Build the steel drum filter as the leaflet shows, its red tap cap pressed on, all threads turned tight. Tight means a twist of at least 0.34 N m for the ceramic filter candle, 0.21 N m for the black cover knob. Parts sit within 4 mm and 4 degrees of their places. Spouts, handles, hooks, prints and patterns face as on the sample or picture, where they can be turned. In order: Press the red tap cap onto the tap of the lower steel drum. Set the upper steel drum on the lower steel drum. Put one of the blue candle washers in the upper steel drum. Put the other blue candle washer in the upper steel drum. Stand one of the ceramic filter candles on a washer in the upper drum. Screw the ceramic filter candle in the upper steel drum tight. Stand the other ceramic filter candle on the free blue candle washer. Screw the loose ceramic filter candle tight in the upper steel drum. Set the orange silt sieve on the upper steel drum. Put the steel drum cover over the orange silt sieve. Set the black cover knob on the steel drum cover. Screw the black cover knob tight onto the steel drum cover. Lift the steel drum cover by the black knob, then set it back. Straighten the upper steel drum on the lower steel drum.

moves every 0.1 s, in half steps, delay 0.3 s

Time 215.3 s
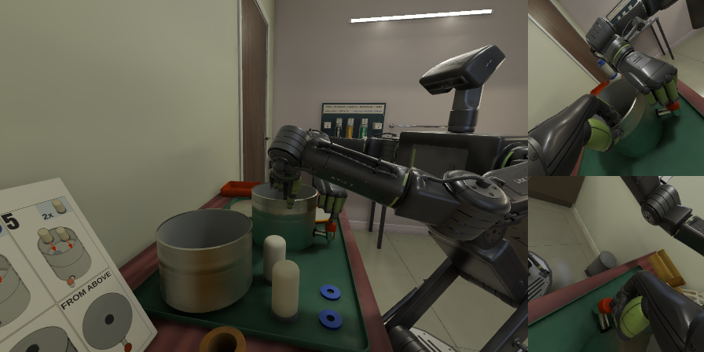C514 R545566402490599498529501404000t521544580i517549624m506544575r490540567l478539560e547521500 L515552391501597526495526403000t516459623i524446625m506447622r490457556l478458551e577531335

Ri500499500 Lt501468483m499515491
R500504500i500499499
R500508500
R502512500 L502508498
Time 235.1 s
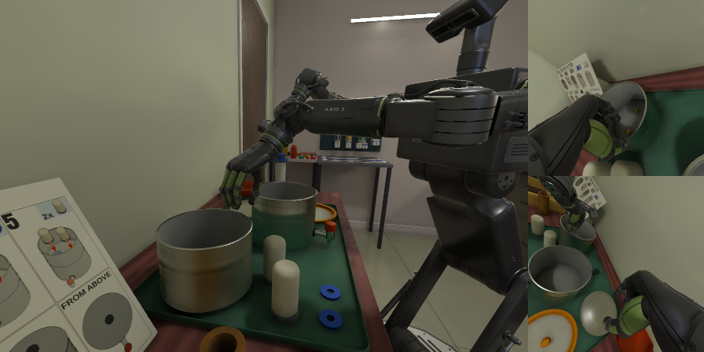C514 R517510463499600501410500456027t515518624i515576625m507544574r490540566l479539559e578480537 L486545373495600497588506547032t515477624i521430625m504430625r487429622l472427609e575497343

L504500500498500502500
L504502502496498508500
L508506506492494514500
L510510510485488524500
L510518514483486528500
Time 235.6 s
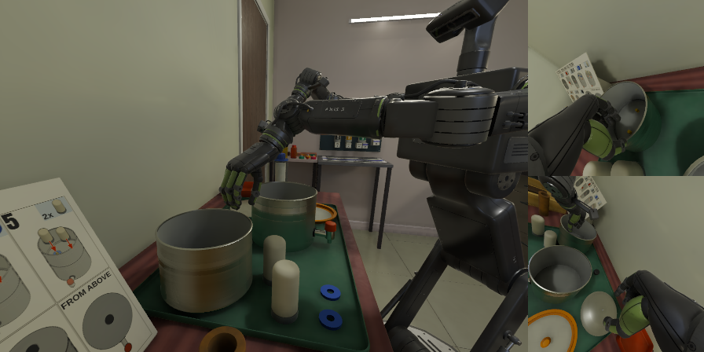C514 R517510463499600501410500456027t515518624i515576625m507544574r490540566l479539559e578480537 L486545373494600496588507547032t515477624i521430625m504430625r487429622l472427609e575497343

L510528514485488524500
L508538508490492516500
L506546504496498508500
L504548498t501496500i500504500m500504500r500506500l500505500e500524514
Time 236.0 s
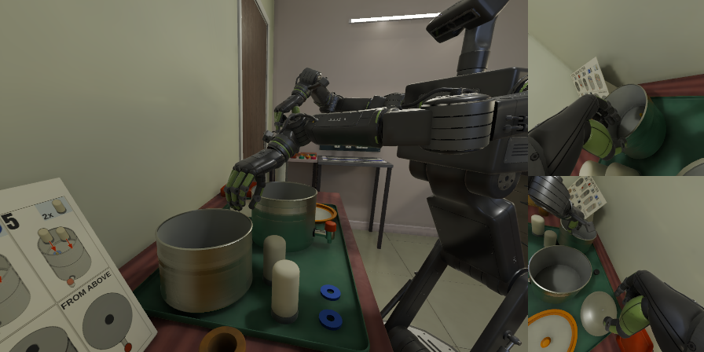C514 R517510463499600501410500456027t515518624i515576625m507544574r490540566l479539559e578481537 L486548375479597486582525552032t514477624i521430625m504430625r487429622l472427609e575500344

L502544496e500518514
L502538498t500496500i500504500m500504500r500506500l500505500
L502528500t500497500i500504500m500504500l500505500
L504518500t500497500i500504500m500504500r500506500l500505500
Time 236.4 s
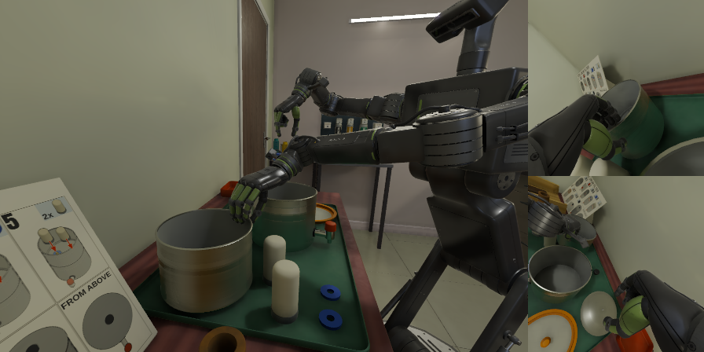C514 R517510463499600501410500456027t515518624i515576625m507544574r490540566l479539559e578480537 L487557376473594481578533553031t515476624i521431625m504430625r487431622l472428609e576506347

L504508500t500497500i500504500m500504500r500506500l500499500
Lt500497500i500504500m500504500r500506500l500498500
Lt500497500i500504500m500504500r500506500
Lt500496500i500504500m500504500r500506500
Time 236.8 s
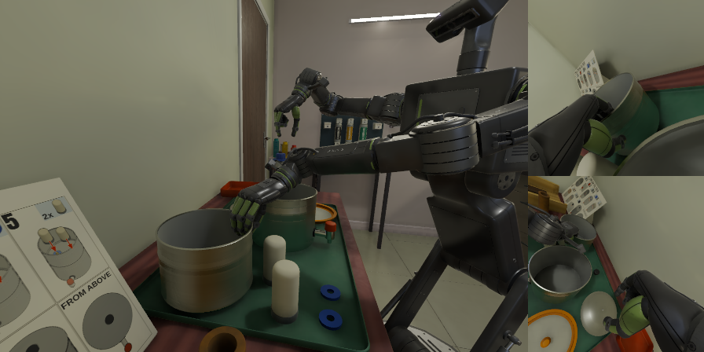C514 R517510463499600501410500456027t515518624i515576625m507544574r490540566l479539559e578480537 L487564376473594481578533553020t515472624i521436625m504436625r487437622l472434609e576509348

Lt500502500i500504500m500504500r500506499
Li500504500m500504500r500502499
Li500505500m500505500
Lt500501500i500505500m500505500
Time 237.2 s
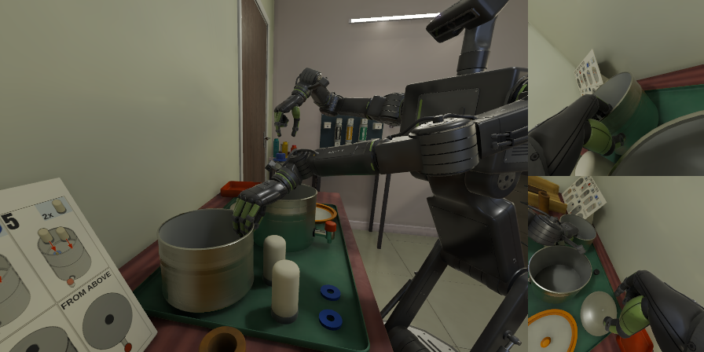C514 R517510463499600501410500456027t515518624i515576625m507544574r490540566l479539559e578480537 L487565376473594481578533553012t515468624i521441625m504441625r487445622l472432609e576510348

Li500505500m500505500
Lt500492499i500503499m500501500r500501500
Lt502475492i499511495m500505497r501503499l500501500
Lt505462482i498518490m500508494r501505498l500502500
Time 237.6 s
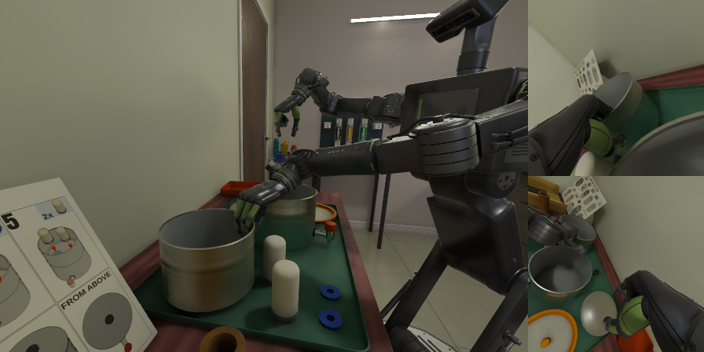C514 R517510463499600501410500456027t515518624i515576625m507544574r490540566l479539559e578480537 L487565376473594481578533553009t515471624i521446625m504446625r487446622l472432609e576510348

Lt505461479i498521488m500510494r501506497
Lt505462479i498523488m501510495r501507497l501503500
hold
L504496498l501502500
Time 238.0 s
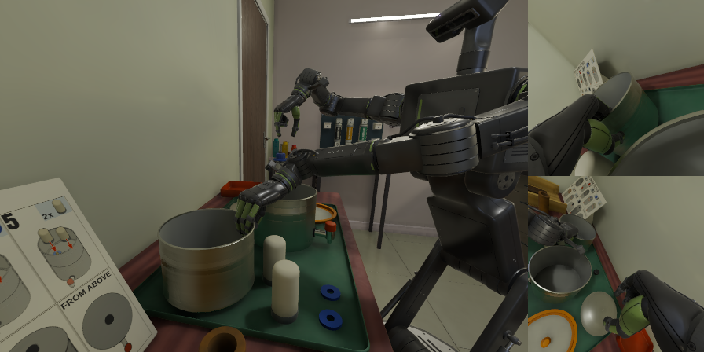C514 R517510463499600501410500456027t515518624i515576625m507544574r490540566l479539559e578480537 L487565376473594481578533553000t515464623i521449625m504449624r488447622l472433609e576510348

Ll500502500
hold
hold
Ll500502500
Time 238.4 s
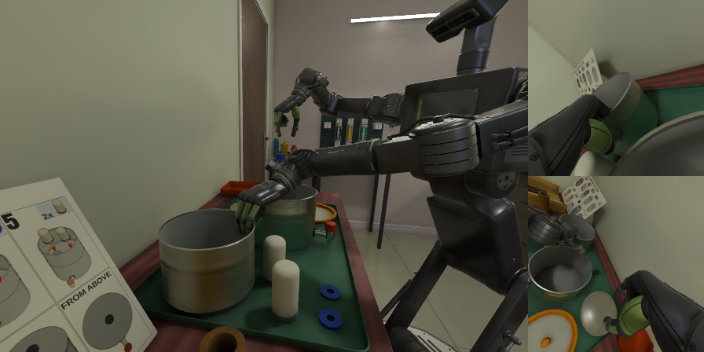C514 R517510463499600501410500456027t515518624i515576625m507544574r490540566l479539559e578480537 L487565376473594481578533553000t515464623i520450625m506450624r488448621l473436609e576510348

L502498498
hold
Ll500502500
L504498500
hold
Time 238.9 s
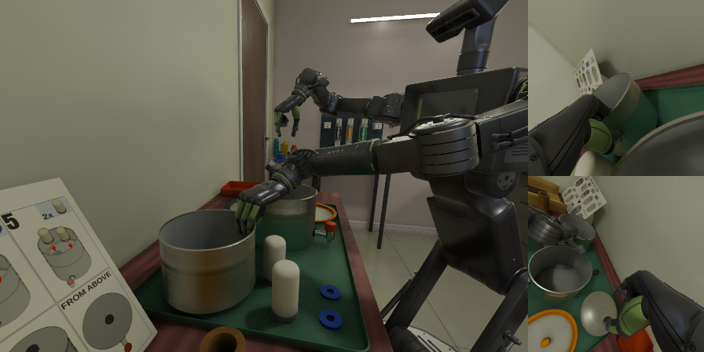C514 R517510463499600501410500456027t515518624i515576625m507544574r490540566l479539559e578480537 L487565376473595481578533553000t515464623i520449625m506450624r488448621l472438609e576510348

Li498524487l501502500
L504492500498500504500
L504480500496500506500
L504464498494500508500
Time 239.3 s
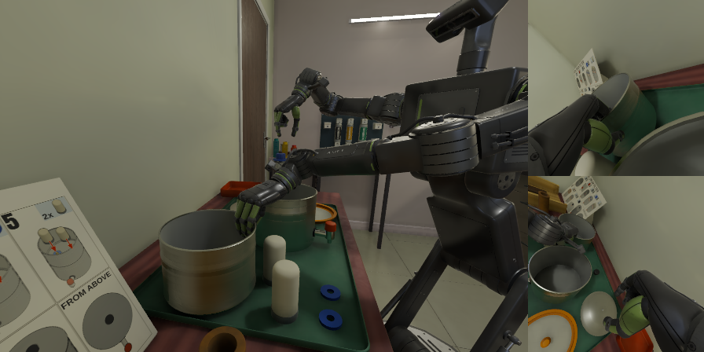C514 R517510463499600501410500456027t515518624i515576625m507544574r490540566l479539559e578480537 L487565376473595481578532553000t516464623i520449625m506450624r488449621l472440609e576510348

L504448498492500510500
L506438500492504510500
L510436500494512508500e499468472
L512438500496522506500e505462456
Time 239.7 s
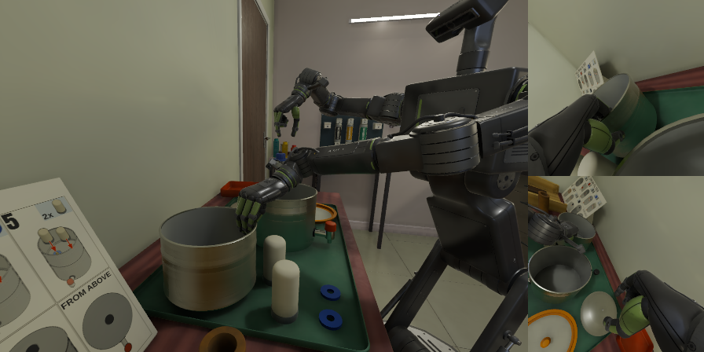C514 R517510463499600501410500456027t515518624i515576625m507544574r490540566l479539559e578480537 L487562376471594480578535553000t516464623i521450625m506451624r488449621l473441609e576509347

L514440502498530504500
L514440502498534502500
L516440502498536500500
L516440504498538500500
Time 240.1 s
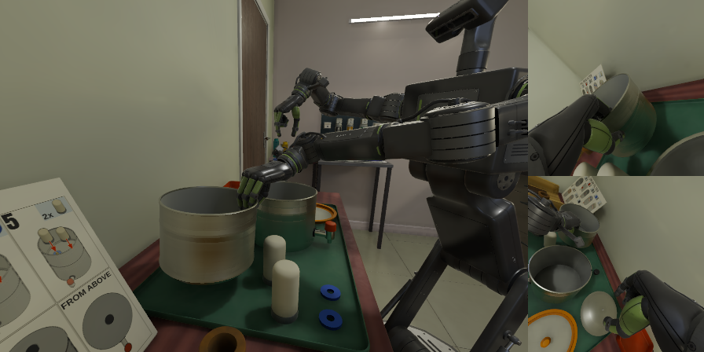C514 R517510463499600501410500456027t515518624i515576625m507544574r490540566l479539559e578481537 L488550376466592480580540545000t516464623i521450625m506451624r488449621l473441609e576502341

L516438504498536502500e521464453
L518440504500536502500e521464457
L520446503500536502500e521468461
L522450505500536502500e523472461
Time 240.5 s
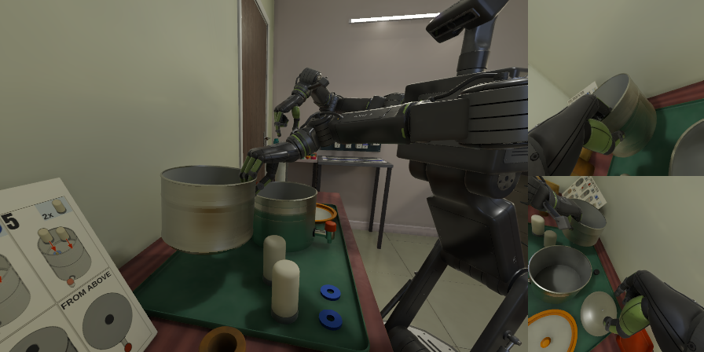C514 R517510462499600501410500456027t515518624i515576625m507544574r490540566l479539559e578481537 L491538377463592490590539522000t516464623i521450625m506451624r488449621l473441609e580495329

Re498498498 L524452507500536502500e525474465
L528456509500538502500e525474467
L532464509500536502500e523480471
L536466511500536502500e523478473
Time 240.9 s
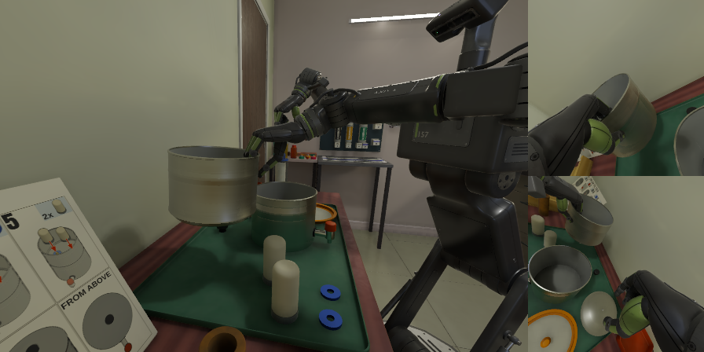C514 R517510463499600501410500456027t515518624i515576625m507544574r490540566l479539559e578480537 L494527379462592500592538497000t516464623i521450625m506451624r488449621l473441609e585488320

L540472513500536502500e523478475
L544480517500538502500i497523487r500504498l500502499e523480477
L548488519502538502500
L550490519502536502500
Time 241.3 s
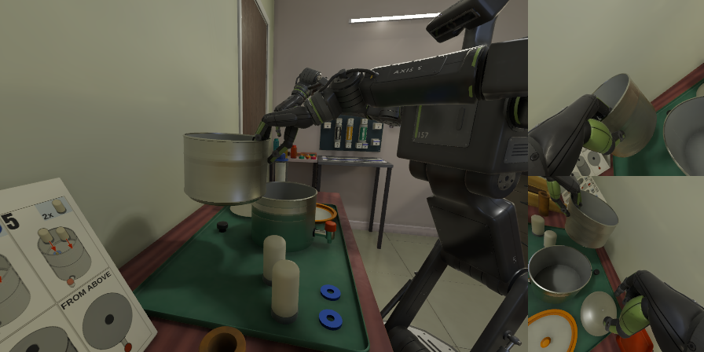C514 R517510463499600501410500456027t515518624i515576625m507544574r490540566l479539559e578480537 L501520382464593510588537472000t516464623i521450625m506451624r488449621l473441609e591482313

L551494521500536502500
L553494521502536502500t503462479l499500500
L553494523502538502500
L551492521502536502500
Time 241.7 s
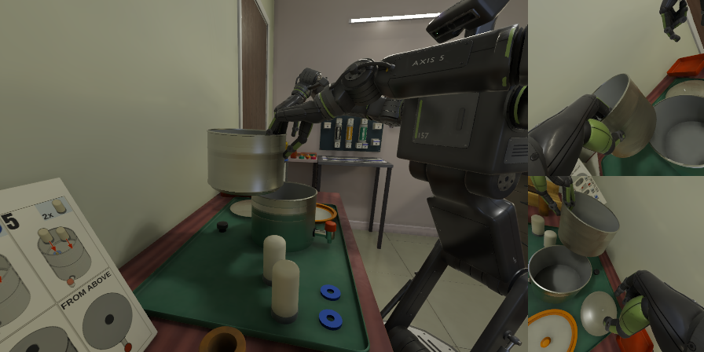C514 R517510463499600501410500456027t515518624i515576625m507544574r490540566l479539559e578480537 L511518387469593520578537449000t516464623i521450625m506451624r487449621l473442609e596479308

L551492521502534500500
L544494517502530500500
L530492511502522502500
L518492506502512502500
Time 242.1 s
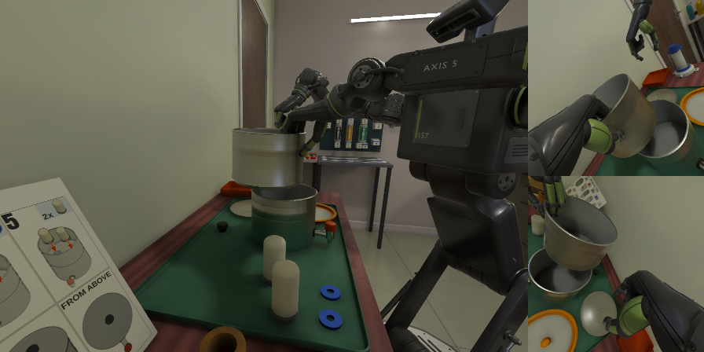C514 R517510463499600501410500456027t515518624i515576625m507544574r490540566l479539559e578480537 L521517392476593528561537430000t516464623i521450625m506451624r487449621l473442609e598480306

L510494502e500500500
hold
L504494500504500504500
hold
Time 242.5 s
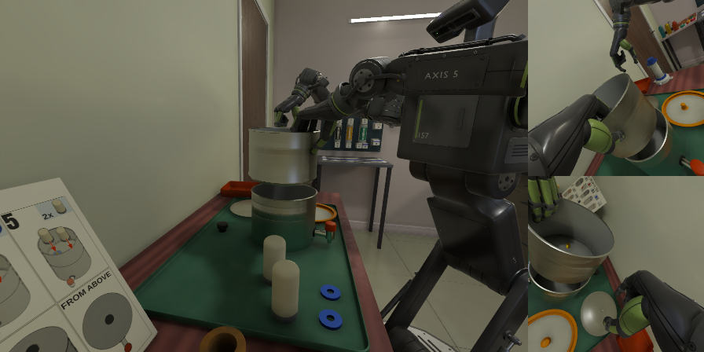C514 R517510463499600501410500456027t515518624i515576625m507544574r490540566l479539559e578480537 L528517395482593531549536421000t516464623i521450625m506451624r487449621l473441609e598484305

Ll501501500
L502498498502502502500
L502502500500504502500
L500508502498508500500
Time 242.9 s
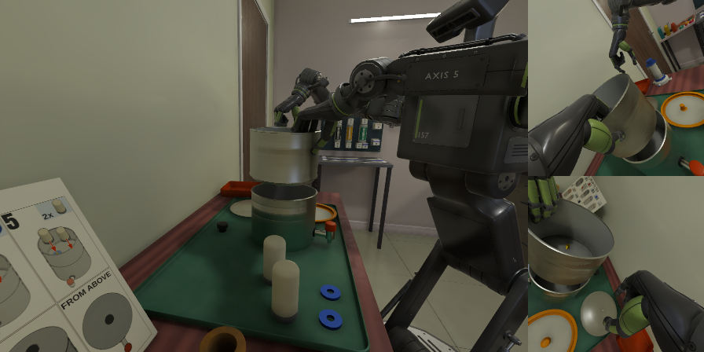C514 R517510463499600501410500456027t515518624i515576625m507544574r490540566l479539559e578480537 L528517395482593532549537421000t516464623i521450625m506451624r487449621l473441609e598484305

L498514502496510498500
L498516502494512498500
L500510502496510498500
L502504502500506500500
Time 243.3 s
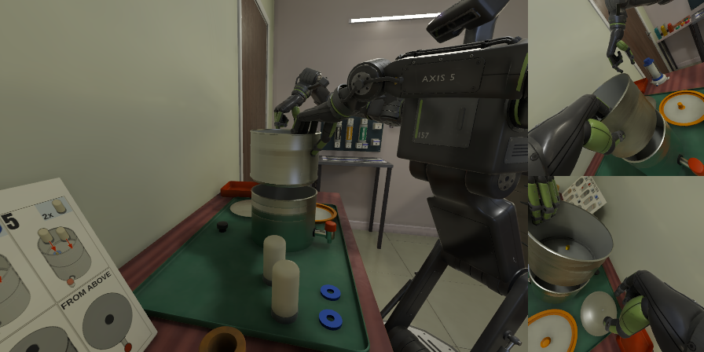C514 R517510463499600501410500456027t515518624i515576625m507544574r490540566l479539559e578480537 L528518396483594531546535419000t516464623i521450625m506451624r487449621l473442609e597485306

hold
hold
hold
L504494498502500502500
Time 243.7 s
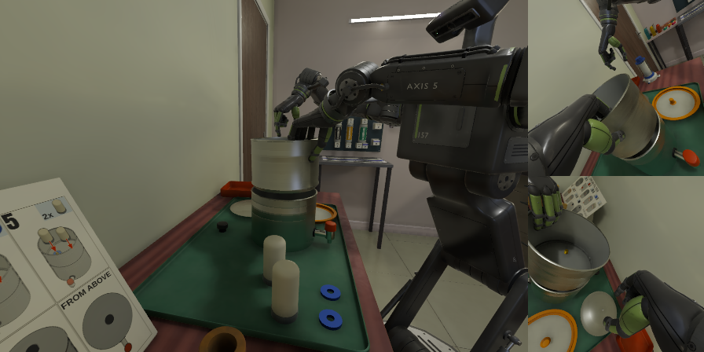C514 R517510463499600501410500456027t515518624i515576625m507544574r490540566l479539559e578480537 L527522396488595528541530414000t516464623i521450625m506451624r487449621l473442609e594487309

L502498498
L502504498t502463480l500501500
L502508498502500502500
L502510500
L502508502
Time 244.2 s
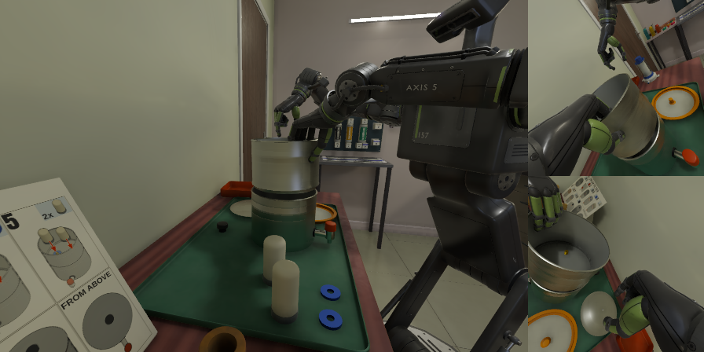C514 R517510463499600501410500456027t515518624i515576625m507544574r490540566l479539559e578480537 L527522396488595528541530414000t516464623i521450625m506451624r487449621l473442609e594487309

L502506502
L504506500504500504500
L506508496506500506500
L506508494508500506500
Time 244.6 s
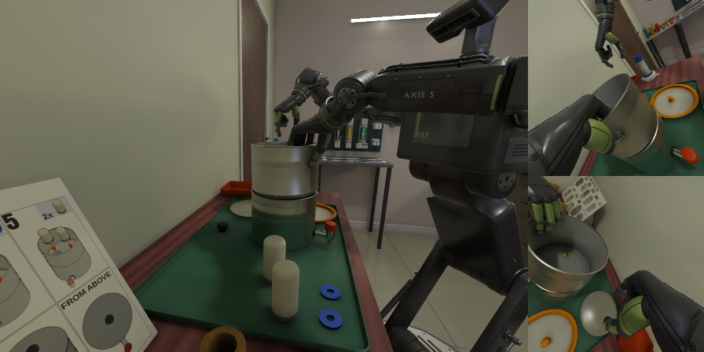C514 R517510463499600501410500456027t515518624i515576625m507544574r490540566l479539559e578480537 L527525397488595528541530414000t516464623i521450625m506451624r487449621l473442609e594489309

L506506494
L506504496504500504500
hold
hold
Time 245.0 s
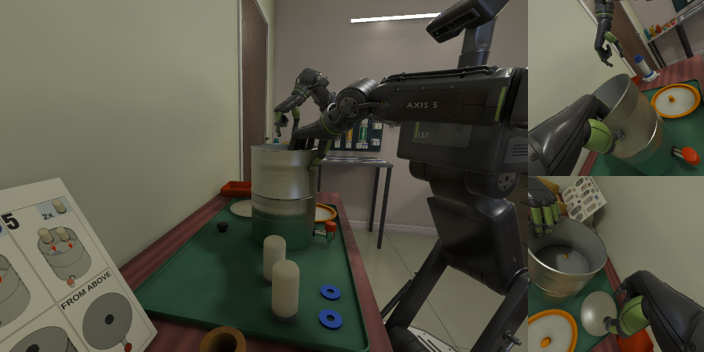C514 R517510463499600501410500456027t515518624i515576625m507544574r490540566l479539559e578480537 L527528396486594530540533415000t516464623i521450625m506451624r487449621l473442609e595492308

L504500500500500500500t500478491i498513494m499505498r501502499
Lt500498500i500501500m500501500r500501500l500501500
Lt500502500i501498500m500498500r500498500l500498500
Lt501504500i503496500m501496500r500496500l500497500
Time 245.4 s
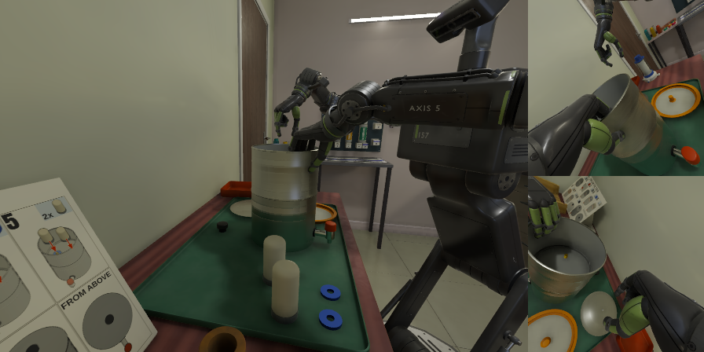C514 R517510463499600501410500456027t515518624i515576625m507544574r490540566l479539559e578480537 L527529396485594530540534415000t516464623i521450625m506451624r487449621l473442609e596493308

Lt500508499i501488500m501486501r499491500l500490500
Lt499514500i501479500m500482500r500483500l500491500
Lt499509501i500485500m499486501l500491500
Lt499503501i500494500l499494500
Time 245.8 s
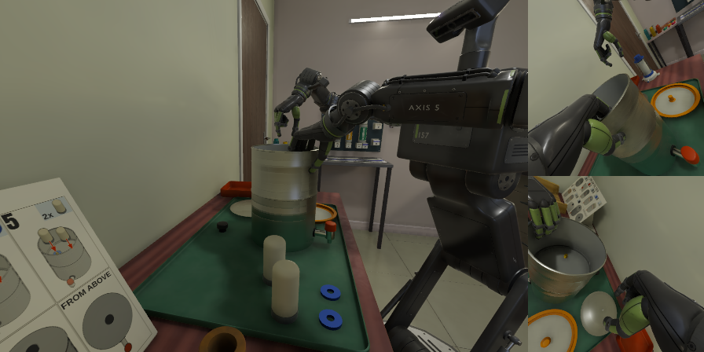C514 R517510463499600501410500456027t515518624i515576625m507544574r490540566l479539559e578480537 L528529396485594530540533415006t516467623i521446625m506448624r488446621l473440609e595492308

Lm499498500r500497501
Lm499499500
Lt500499500
L502496498
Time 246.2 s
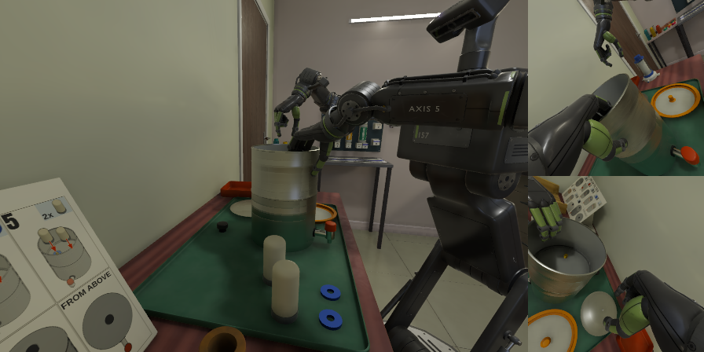C514 R517510463499600501410500456027t515518624i515576625m507544574r490540566l479539559e578480537 L528529396485594530540534415032t515477624i521430625m505431625r487431621l473429609e595493308

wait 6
L504496498
hold
hold
hold
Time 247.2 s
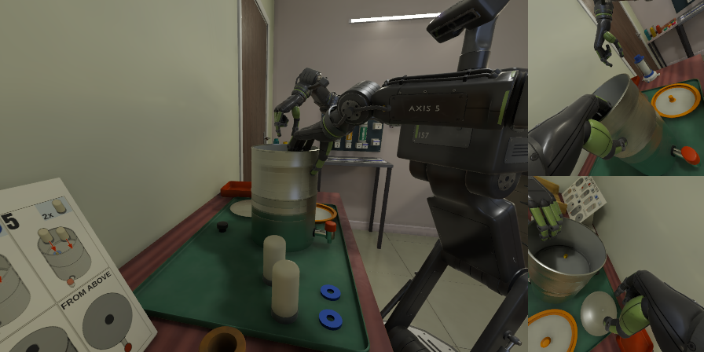C514 R517510463499600501410500456027t515518624i515576625m507544574r490540566l479539559e578480537 L527529396485594530540534415030t515476624i521431625m504431625r487430622l472428609e595493308

L502492498
L502482498e500488500
Re496502498 L504466498e496478500
L504444498e496472502
L504432498e496470504
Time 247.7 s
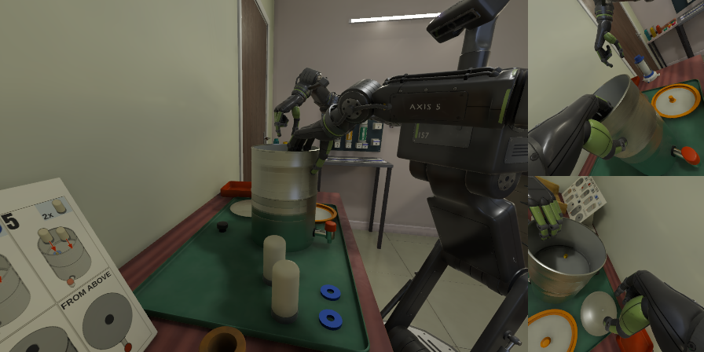C514 R517510463499600501410500456027t515518624i515576625m507544574r490540566l479539559e578480537 L527528396485594530540534415030t515476624i521431625m504431625r487430622l472428609e596492308

L502422500e498462504
L504434500e496468506
L504452500e498478504
L502470498
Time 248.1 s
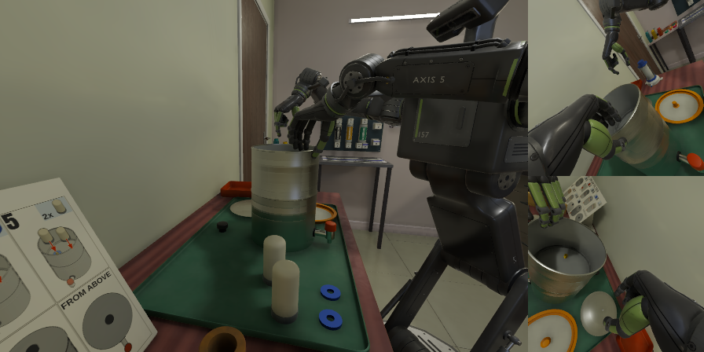C514 R517510463499600501410500456027t515518624i515576625m507544574r490540566l479539559e578481537 L527515396485594530540534415030t515476624i521431625m504431625r487430622l472428609e595486308

L502490498
hold
hold
hold
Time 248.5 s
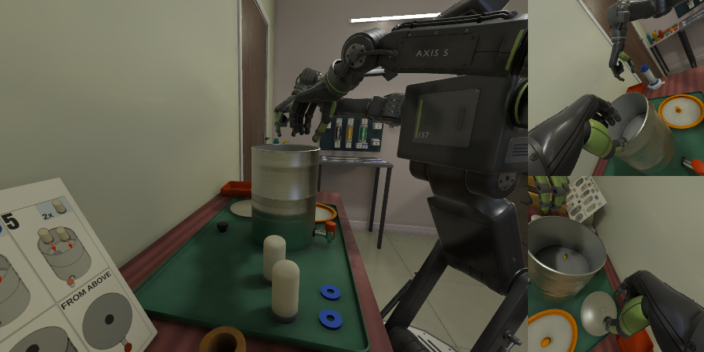C514 R517510463499600501410500456027t515518624i515576625m507544574r490540566l479539559e578481537 L527507396485594530540534415030t515476624i521431625m504431625r487430622l472428609e595481308

Lt500503501i499495501m500503498r500500499
Lt500513502i498484502m500515488r501509495l501505499
Lt500526501i496473501m501522472r502526477l505522490
Lt500531498i495472498m502521457r502528460l507533471
Lt500524497i496480496r503518457l505526456
Lm501503481r501504469l502510463
